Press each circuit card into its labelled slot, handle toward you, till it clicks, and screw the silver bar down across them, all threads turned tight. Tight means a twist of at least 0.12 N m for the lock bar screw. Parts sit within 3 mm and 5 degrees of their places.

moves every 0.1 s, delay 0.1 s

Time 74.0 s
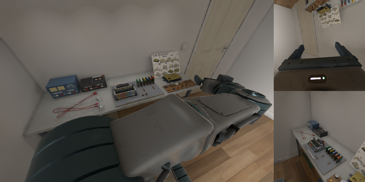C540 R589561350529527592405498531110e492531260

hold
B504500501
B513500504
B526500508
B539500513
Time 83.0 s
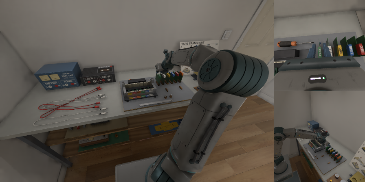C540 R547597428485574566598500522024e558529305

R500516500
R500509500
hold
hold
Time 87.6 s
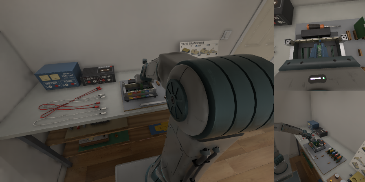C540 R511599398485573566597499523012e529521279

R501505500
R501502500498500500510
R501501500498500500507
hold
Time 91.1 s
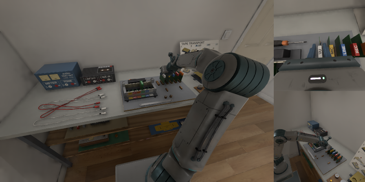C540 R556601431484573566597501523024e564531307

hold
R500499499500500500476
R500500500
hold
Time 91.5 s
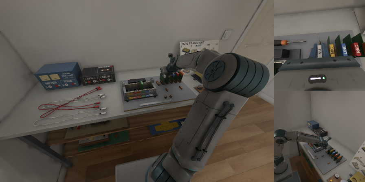C540 R556602431484573566597501523012e564532308

R500500500
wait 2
R500491500
R500480500
R500463500
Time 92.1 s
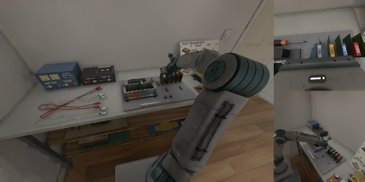C540 R556601431484573566597501523012e564531307

R499451500
R493446494
R486450486
R474466475
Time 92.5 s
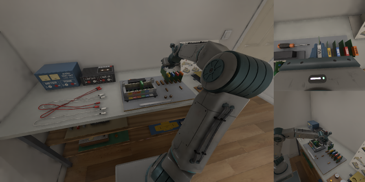C540 R555581429484573566597500523012e557527301

R465483466
R459495461
R458498459
R458500459
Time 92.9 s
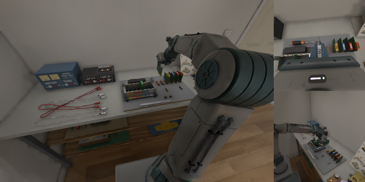C540 R541574416484573567597500523012e541521287

R461503461
R471514472
R483525483500500501500
R494528494
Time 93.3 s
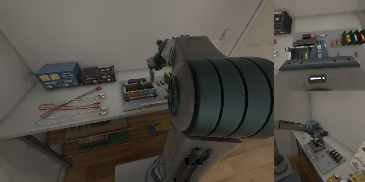C540 R527578402485573566597500523012e527521276

R498523498
R499514500
hold
hold
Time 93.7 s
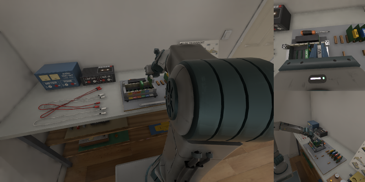C540 R526586401484573566597501523012e528521277

hold
hold
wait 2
R501503500499500499500
R501507500
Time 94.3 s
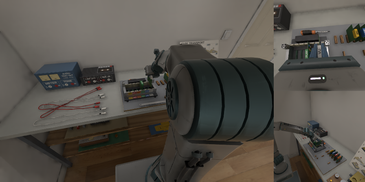C540 R526586401484573566597501523012e528520277

R501513500499500499500
R500517500
R500520500
R500522500
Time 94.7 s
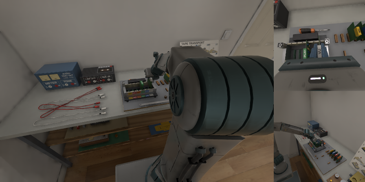C540 R526591401485574566597500523012e530520278

R500521501
R500518501499500500500
R500514500
R500513500
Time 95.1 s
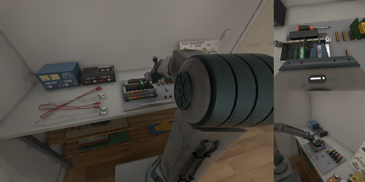C540 R526597401485574565597500523012e533521281

R500511500
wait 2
R501505500
R501502500499500500510
R501501500499500500507
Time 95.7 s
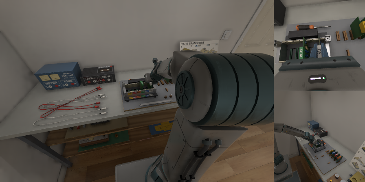C540 R526598401485574566597500522012e533521282

hold
hold
hold
hold
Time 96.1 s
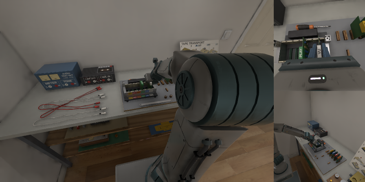C540 R526599401485574565597500522019e533521281

R500492500
R501483501
R507474506
R516472513500500500505
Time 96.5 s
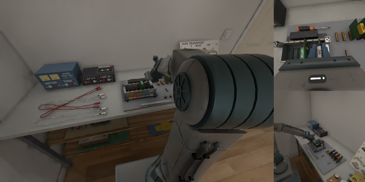C540 R527593402485574565597500523019e532520280

R528482523
R536496529e538504526
R542506533
R543506534501500500500
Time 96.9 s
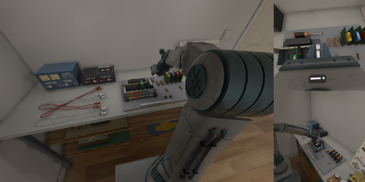C540 R540589412485574565597500522024e545522289

R541507533
R540507533
R541507532
R538506530501500500500
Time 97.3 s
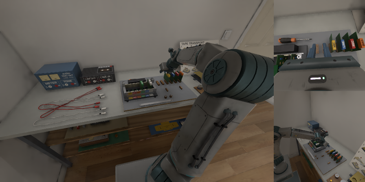C540 R555591424485574566597500523024e556526298

R530505524
R520503516
R509501508
hold
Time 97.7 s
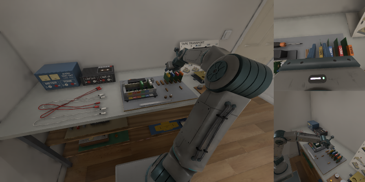C540 R566593433484573566597500523024e566532308

hold
hold
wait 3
R500509499
R501517499
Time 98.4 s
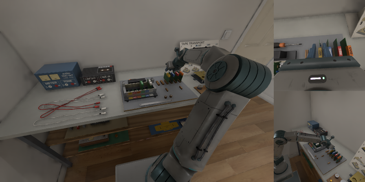C540 R566593433485573566597500523024e566532308

R501523499
R500520500
R499513499
hold
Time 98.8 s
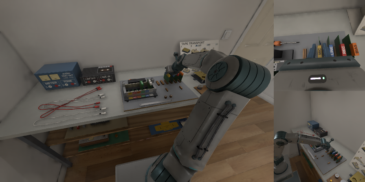C540 R566602433485573566597500523024e568534309

hold
R500500500500500500476
hold
hold
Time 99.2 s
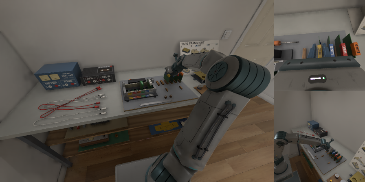C540 R566602433485573566597500523013e568534309

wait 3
R500491500
R500481500
R500464500
R499453500
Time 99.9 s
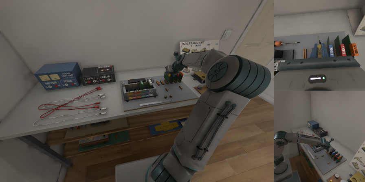C540 R566597433485573566597500523012e567533308

R493447497
R484450492
R470465484
R458481478
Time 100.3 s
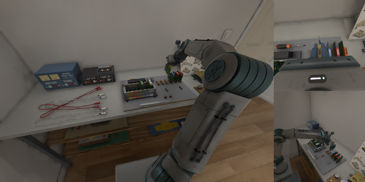C540 R563579431485573566597500523012e562530305

R451494474
R449498474
R449500473500500501500
R449500473
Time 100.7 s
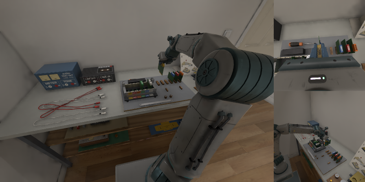C540 R543575420485573566597500523012e546523292

R450500473
R450499474500500500500
R450500474
R450499473
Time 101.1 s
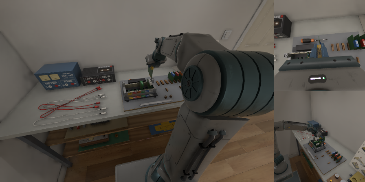C540 R522575410485573567597500522012e533521282

R449499473e471500475
R449500474e471501476
R451501475
R454504476
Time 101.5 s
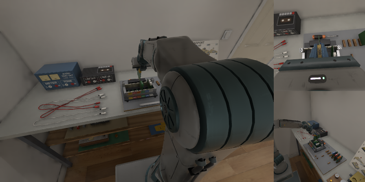C540 R502575399485573567598500522012e522521272

R466514482
R480524489
R493528496
R497523499
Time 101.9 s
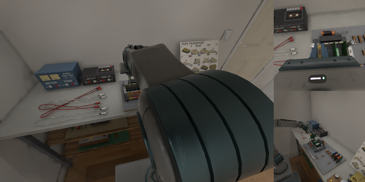C540 R490580393485573566597500522012e518522269

R500514500
hold
hold
hold
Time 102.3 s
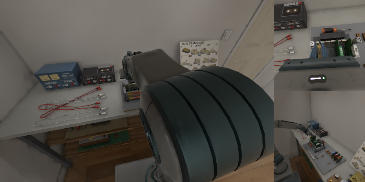C540 R489586392484573566597500522012e519522270

hold
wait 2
R499503501
R498507502499500499500
R499513502
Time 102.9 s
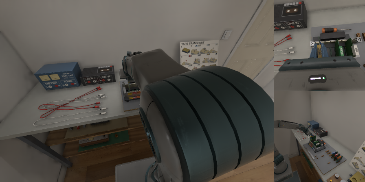C540 R489587392484573566597501523012e519522270

R500517501
R500520500
R500522500
R500520500
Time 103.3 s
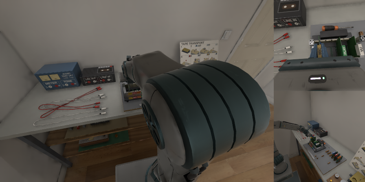C540 R489594393485574566597500522012e520521274

R500516500
R500513500
R500512500
R500511501
